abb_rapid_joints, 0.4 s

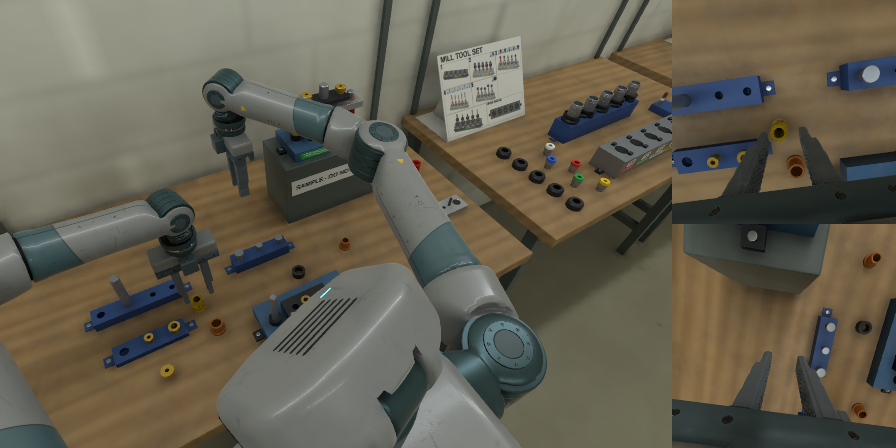R joints 95 18 -84 61 -90 99 -47, 759 -137 179, 0 0 -100, -100 0 0, 36. L joints 97 21 -104 100 95 -77 77, 590 51 62, 0 0 -100, 0 -100 0, 45. Torso joints 694. Base. Camera -12 88 862, 57 -39 -72, -52 -85 5
T_ROB_R: MoveAbsJ [95.1,17.8,-84.1,60.5,-89.9,98.6,-47.1], vmax, fine, tool0;
T_ROB_R: g_MoveTo 36.3;
T_ROB_L: MoveAbsJ [97.3,21.2,-104.2,99.6,94.7,-77.3,77.1], vmax, fine, tool0;
T_ROB_L: g_MoveTo 44.8;
Set_torso [694.1];
Set_base [0.0,0.0,0.0];

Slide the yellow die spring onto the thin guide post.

T_ROB_L: MoveAbsJ [97.2,22.1,-104.4,99.8,94.4,-77.5,76.5], vmax, fine, tool0;
Set_base [0.1,-0.1,0.0];
